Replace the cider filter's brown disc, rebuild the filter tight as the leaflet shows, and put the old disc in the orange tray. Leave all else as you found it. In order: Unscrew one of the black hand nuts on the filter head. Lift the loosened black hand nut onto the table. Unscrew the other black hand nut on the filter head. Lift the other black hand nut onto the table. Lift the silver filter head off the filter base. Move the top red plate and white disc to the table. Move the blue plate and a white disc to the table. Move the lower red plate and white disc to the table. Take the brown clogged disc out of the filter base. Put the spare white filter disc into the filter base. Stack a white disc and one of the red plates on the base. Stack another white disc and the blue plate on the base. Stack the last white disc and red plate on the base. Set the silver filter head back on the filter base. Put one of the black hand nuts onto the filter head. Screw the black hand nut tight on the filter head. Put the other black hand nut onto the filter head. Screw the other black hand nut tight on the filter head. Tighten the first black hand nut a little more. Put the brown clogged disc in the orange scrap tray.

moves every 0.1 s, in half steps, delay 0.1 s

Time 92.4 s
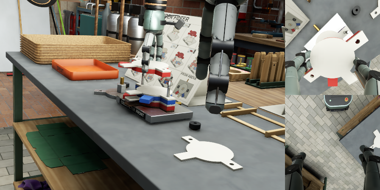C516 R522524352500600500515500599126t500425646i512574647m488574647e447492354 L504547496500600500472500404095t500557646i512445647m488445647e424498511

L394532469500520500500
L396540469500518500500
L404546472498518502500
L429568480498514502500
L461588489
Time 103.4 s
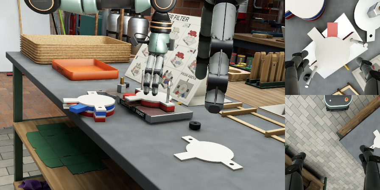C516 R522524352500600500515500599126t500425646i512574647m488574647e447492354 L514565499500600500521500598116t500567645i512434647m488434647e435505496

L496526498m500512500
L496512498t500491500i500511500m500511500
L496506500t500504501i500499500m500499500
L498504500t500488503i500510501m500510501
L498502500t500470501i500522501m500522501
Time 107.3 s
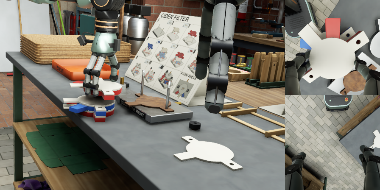C516 R522524352500600500515500599126t500425646i512574647m488574647e447492354 L476566488500600500544500590095t500557646i512445647m488446647e401499514

L492520498
hold
hold
L498498500
hold
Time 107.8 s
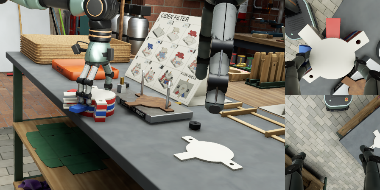C516 R522524352500600500515500599126t500425646i512574647m488574647e447492354 L475570487500600500545500589095t500557646i512445647m488446647e400500512

hold
Lt500463497i500530498m500529498
Lt500468499i500523501m500523501
Lt500488503i500507503m500507503
Lt500506503i500492503m500496503
Lt500517500i500485500m500483500
Lt500514498i500488498m500484498
Lt500509497i500490497
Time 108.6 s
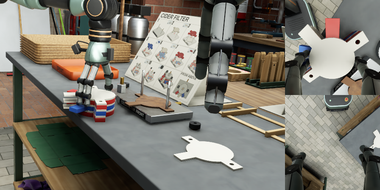C516 R522524352500600500515500599126t500425646i512574647m488574647e447492354 L475570487500600500545500589122t500570647i512432648m488431648e400500512

Lt500506498m500495499
Lt500504499m500498499
L498494498m500499500
L500480498500496500500i500499500
L508464501500488500500t500495500i500505500m500504500
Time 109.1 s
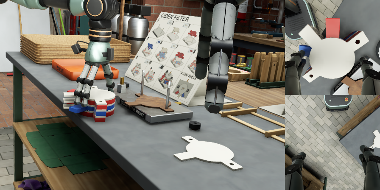C516 R522524352500600500515500599126t500425646i512574647m488574647e447492354 L475568487500600500544500590126t500576646i512426646m488426647e400499513

L534462502500460500500t500487500i500513500m500512500
L560470504500428500500i500512500m500511500
L576484503500412500500t500490500i500511500m500510500
L578498503500410500500t500493500i500512500m500510500
L564510502500422500500t500494500i500512500m500511500
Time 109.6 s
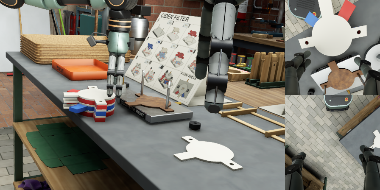C516 R522524352500600500515500599126t500425646i512574647m488574647e447492354 L491563488499600500481500598100t500560646i512444647m488442647e414505506

L548514501502440498500t500495500i500512500m500510500
L530510500502460498500t500494499i500512495m500510499
L514504501500478498500t500493499i500512490m500511495
Lt500492500i500513485m500511491
L500498500t500491498i500511489m500513485
